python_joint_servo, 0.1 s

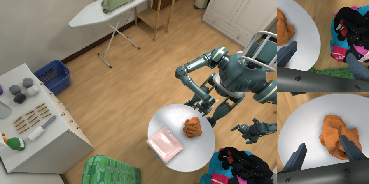R joints 82 21 -95 110 -100 86 -91, 369 -23 879, 1 0 -100, 0 100 0, 76. L joints -34 125 36 119 113 -74 46, 383 281 1016, 0 0 -100, 0 100 0, 110. Torso joints 382. Base. Camera 1094 -39 2134, -34 -33 -88, -73 68 2
right.servo_j([1.431, 0.366, -1.651, 1.913, -1.747, 1.494, -1.580])
right.gripper.move(0.076)
left.servo_j([-0.600, 2.175, 0.624, 2.081, 1.977, -1.284, 0.806])
left.gripper.move(0.110)
torso.move(0.382)
base.move(0.000, 0.000, 0.000)

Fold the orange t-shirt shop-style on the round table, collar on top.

right.servo_j([1.359, 0.339, -1.710, 1.924, -1.837, 1.442, -1.524])
right.gripper.move(0.072)
